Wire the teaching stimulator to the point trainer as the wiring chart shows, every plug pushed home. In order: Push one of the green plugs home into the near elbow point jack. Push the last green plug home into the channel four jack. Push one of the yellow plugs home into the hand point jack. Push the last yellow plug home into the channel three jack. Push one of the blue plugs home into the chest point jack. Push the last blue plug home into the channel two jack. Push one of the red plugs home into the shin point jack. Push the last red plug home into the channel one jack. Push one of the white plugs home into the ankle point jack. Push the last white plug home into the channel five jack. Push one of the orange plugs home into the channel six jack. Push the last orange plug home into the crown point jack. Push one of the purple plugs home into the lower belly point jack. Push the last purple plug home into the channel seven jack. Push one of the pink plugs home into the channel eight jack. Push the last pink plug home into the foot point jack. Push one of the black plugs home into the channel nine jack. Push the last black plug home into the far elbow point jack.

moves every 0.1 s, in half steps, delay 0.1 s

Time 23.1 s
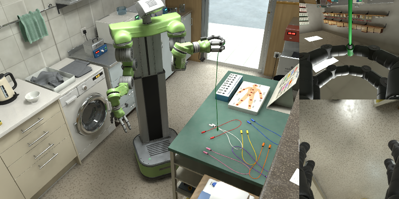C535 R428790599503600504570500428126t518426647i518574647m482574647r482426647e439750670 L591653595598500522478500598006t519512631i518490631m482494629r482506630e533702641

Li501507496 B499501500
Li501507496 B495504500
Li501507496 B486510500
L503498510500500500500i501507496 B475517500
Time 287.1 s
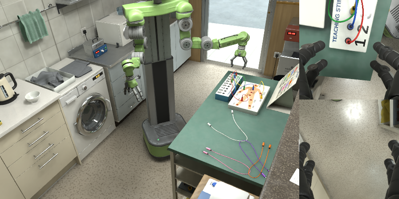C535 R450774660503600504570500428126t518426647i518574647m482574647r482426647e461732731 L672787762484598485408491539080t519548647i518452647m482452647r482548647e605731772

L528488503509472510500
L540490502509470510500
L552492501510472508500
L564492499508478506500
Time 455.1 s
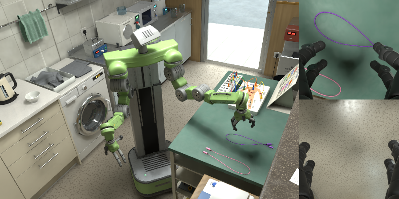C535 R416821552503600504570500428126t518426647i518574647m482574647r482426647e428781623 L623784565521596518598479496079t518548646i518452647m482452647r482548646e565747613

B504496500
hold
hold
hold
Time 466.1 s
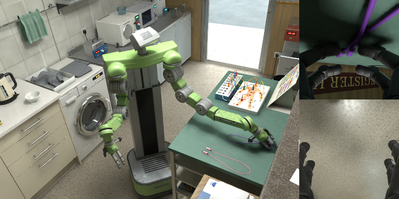C535 R416821551503600504570500428126t518426647i518574647m482574647r482426647e427781622 L672821561572569496505500600025t519521631i518480630m482480631r482520630e572779617

hold
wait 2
L498490502t500502500i500497500m500497500r500503500
L498482502
L498480502i500498500
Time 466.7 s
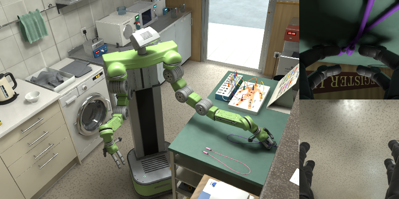C535 R416821551503600504570500428126t518426647i518574647m482574647r482426647e427781622 L672819561572569496505500600028t519522631i518478631m482478631r482522630e572779617

L498480504t500502500i500499500m500498500r500502500
L498482506t500507500i500494500m500493499r500507500
L498486510t500511503i500488504m500488504r500512504
L497488512t500511504i500488505m500488505r500512505
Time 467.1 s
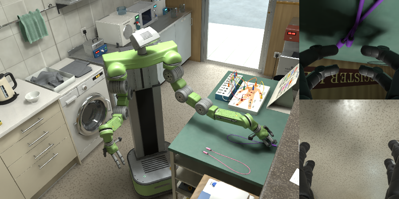C535 R416821551503600504570500428126t518426647i518574647m482574647r482426647e427781622 L672816562572569496505500600040t519529631i518472632m482472631r482528631e571779618

L499486512
L500486510r500503502
L497488512
L497488512
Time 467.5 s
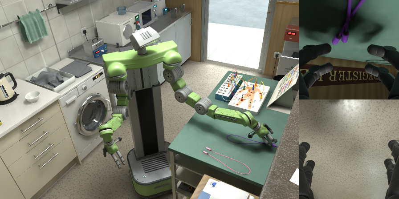C535 R416821551503600504570500428126t518426647i518574647m482574647r482426647e427781622 L672813564572569496505500600055t519535635i518464636m482464636r482536636e571779619

L497486512
L499486512t500501501
L499488512
hold
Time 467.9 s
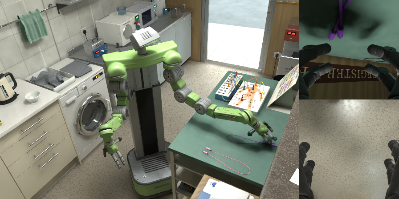C535 R416821551503600504570500428126t518426647i518574647m482574647r482426647e427781621 L672811567572569496505500600056t519536636i518464636m482464636r482536636e571779621

L498496502
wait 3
L504498504t500504505i500494507m500495507r500505507
L510500506t500510511i500490511m500490511r500510511
L514502509t500514509i500485509m500485509r500515509
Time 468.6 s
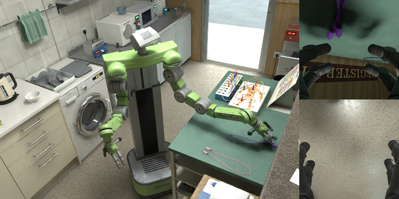C535 R416821551503600504570500428126t518426647i518574647m482574647r482426647e427781621 L673811567572569496505500600062t519539639i518460640m482461640r482539640e571779621

L514502509t500511505
L512500507i500494501m500494501r500506501
L512498507
L512500509t499502500
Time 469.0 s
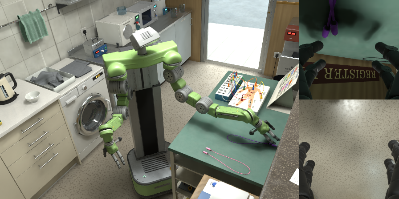C535 R416821551503600504570500428126t518426647i518574647m482574647r482426647e427781621 L677811569572569496505500600088t519552646i518448646m482448646r482552646e573778621

L512500509m500499500r500501500
L512500507t500501500
L512500507
L512500509
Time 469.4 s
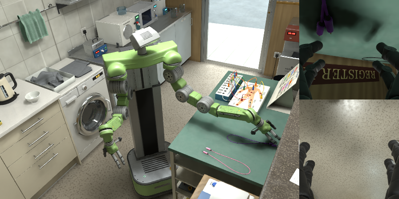C535 R416821551503600504570500428126t518426647i518574647m482574647r482426647e427781622 L679812570572569496505500600089t518553646i518448646m482447647r482553646e575777621

L514500509
L514500507
L510500506
L506498504
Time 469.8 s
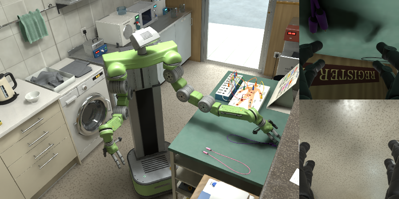C535 R416821551503600504570500428126t518426647i518574647m482574647r482426647e427781622 L683813571572569496505500600089t519553646i518448646m482447647r482553646e577776621

hold
hold
hold
hold
L506500498503506512500
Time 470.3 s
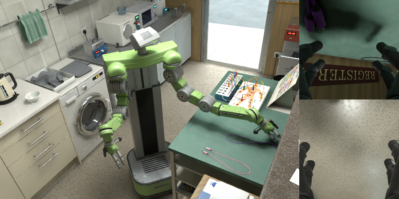C535 R416821551503600504570500428126t518426647i518574647m482574647r482426647e427781622 L683813571572569496505500600089t519553646i518448646m482447647r482553646e578775621

L514502497505512524500
L516502495504512530500
L514508497504512530500
L510506499505514528500
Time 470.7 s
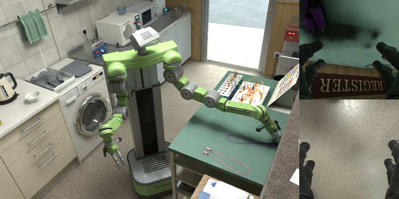C535 R416821551503600503570500428126t518426647i518574647m482574647r482426647e427781622 L687816570554584494515498599089t519553646i518448646m482447646r482553646e588760618

L504506500503510522500
L498498502501506514500
L494496504e506490502
hold
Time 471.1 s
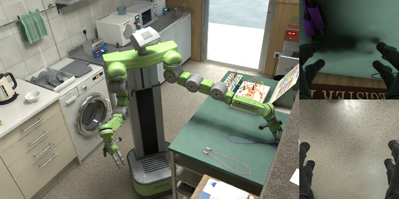C535 R416821551503600504570500428126t518426647i518574647m482574647r482426647e427781622 L687816570546588493519498598089t519553646i518448646m482447646r482553646e595748617

hold
hold
hold
hold
L496500502498504498500t500499500m500501500r500499500e492536506
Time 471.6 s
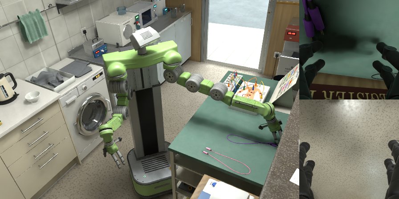C535 R416821551503600504570500428126t518426647i518574647m482574647r482426647e427781622 L687817570546589493519498598089t519553646i518448646m482447646r482553646e594749617

L492504504496508498500e483572513
L490510505496508498500e485568515
L490508503496506498500e489548511
L488502505498504500500e492530508
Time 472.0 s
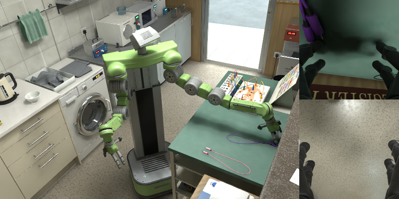C535 R416821551503600503570500428126t518426647i518574647m482574647r482426647e427781622 L686819570547588488525500597088t519552646i518448646m482448646r482552646e592762620

L488498507500502502500e494516504
L486498509502500504500e496508502
Re500498498 L485498511502500506500e498508502
L488498509e500506502
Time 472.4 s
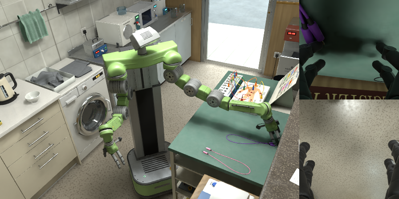C535 R416821551503600504570500428126t518426647i518574647m482574647r482426647e427781622 L683819572544589488526500597089t519552646i518448646m482448646r482552646e591766621

L487498511502500504500e500502502
L487498513502500506500e498502504
L489498513e502506504
L491498514502500504500e500502504
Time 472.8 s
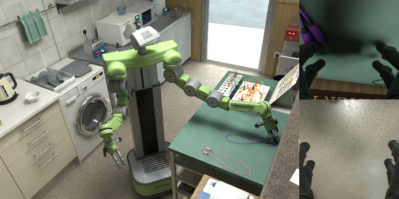C535 R416821551503600504570500428126t518426647i518574647m482574647r482426647e427780622 L681819574541591489526500597089t519552646i518448646m482448646r482552646e590768622

L493498516e502504504
L497496516500500502500e502504506
L497498516e502506506
L497498516e500508506
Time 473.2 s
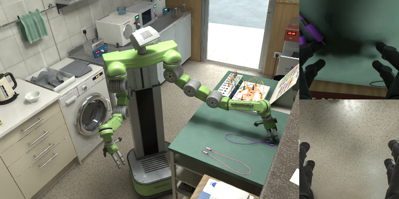C535 R416821551503600504570500428126t518426647i518574647m482574647r482426647e427780622 L681819577539591489526500597089t519552646i518448646m482448646r482552646e590769624

L499498516
L499496516
L499496514t500497500i500504500m500503500r500496500
L498490508t500492500i500509499m500509499r500491499
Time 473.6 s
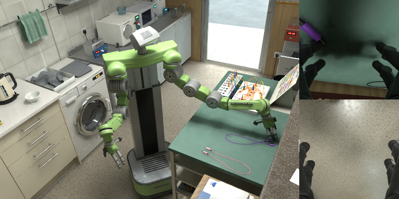C535 R416821551503600504570500428126t518426647i518574647m482574647r482426647e427780622 L681819580539591489526500597088t519552646i518448646m482448646r482551646e590771625

L498482502t500489495i500513494m500512494r500487493
L496478498t500491494m500511492r500492496
L496476498t500494494i500506494m500506494r500495494
L496476498t500496498i500503500m500502501r500497500
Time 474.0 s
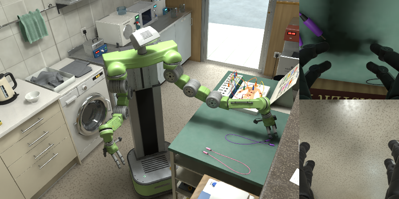C535 R416821551503600504570500428126t518426647i518574647m482574647r482426647e427780622 L681814580539591489526500597061t519539640i518462640m482462639r482539640e590770625

L496478498t500495499i500505501m500504502r500494500
L492484494500494500500t500498497i500504494m500505493r500496494
L487488489500488498500t500494492i500509490m500510490r500492490
L485492487500488496500t500491491i500508491m500508491r500492491
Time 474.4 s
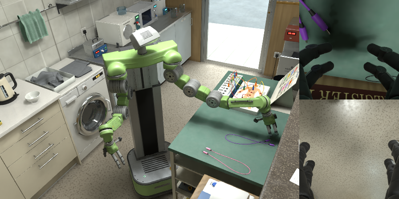C535 R416821551503600504570500428126t518426647i518574647m482574647r482426647e427780622 L680812578540591491521500598051t519535637i518468635m482469635r482532635e589770623

L485492487500488496500i500508495m500508496r500491495
L485492487500486498500t500495497i500507498m500507498r500493498
L483492489500486498500t500497500r500494500
L483492487500488498500t500497500i500505500m500505500r500495500
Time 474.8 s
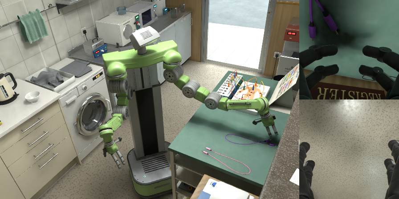C535 R416821551503600504570500428126t518426647i518574647m482574647r482426647e427780622 L677810575543590495511500599034t519526630i518477630m482477630r482523631e587770621

L485492487500488496500t500496500i500504500m500504500r500496500
L485490487500488496500t500496500i500501500m500501500r500499500
L483492487498486496500t500497499i500502499m500502499r500497499
L485490487498486496500t500499500i500501500m500501500r500499500
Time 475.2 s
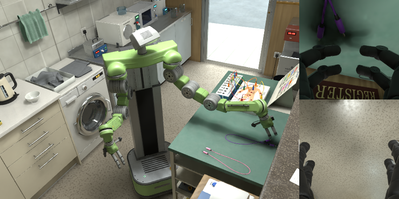C535 R416821551503600504570500428126t518426647i518574647m482574647r482426647e427780622 L674809572546589499502500600026t519522630i518480630m482480630r482520631e585771618

L485492489500488496500m500501500
L490494496t500498500i500504499m500504499r500496499
L494498498500498500500t500499500i500501500m500501500r500499500
Lt500497499i500504499m500504499r500496499
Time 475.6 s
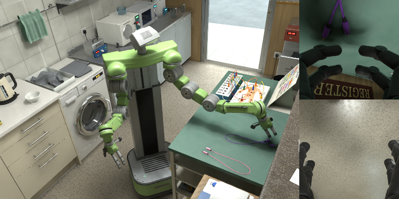C535 R416821551503600504570500428126t518426647i518574647m482574647r482426647e427780622 L672808571547588502496500600022t519520630i518482630m482483630r482517630e583771616

L498498502t500499501i500499501m500498501r500502501
L496500502500500498500
L484512497502494490500t500500501
L472528493503488482500
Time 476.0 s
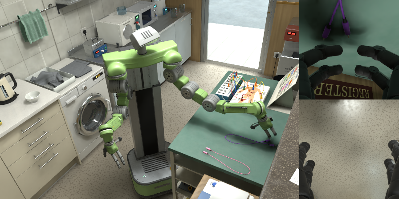C535 R416821551503600503570500428126t518426647i518574647m482574647r482426647e427780622 L671810570550587503494500600021t519519631i518482630m482481631r482518631e581773616

L468534492503484476500i500499500
L470536493505484472500
L476536495505484470500
L486532499503484470500
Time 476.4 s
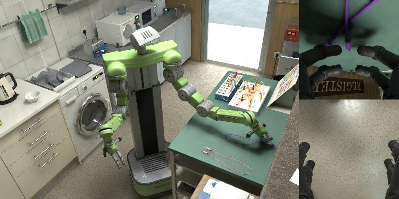C535 R416821551503600504570500428126t518426647i518574647m482574647r482426647e427780622 L665818569565575513482499598022t519519631i518481631m482481631r482519631e572784615

L504518504501490480500
L520506507
L528504507
L526508507
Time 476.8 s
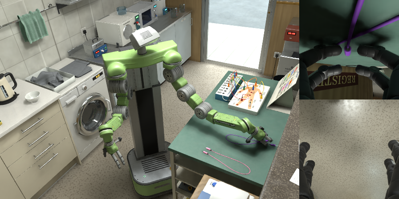C535 R416821551503600504570500428126t518426647i518574647m482574647r482426647e427780622 L669821570570569516477500597022t519519631i518481630m482481631r482519631e571784615

L514506505
hold
Li500498502
hold
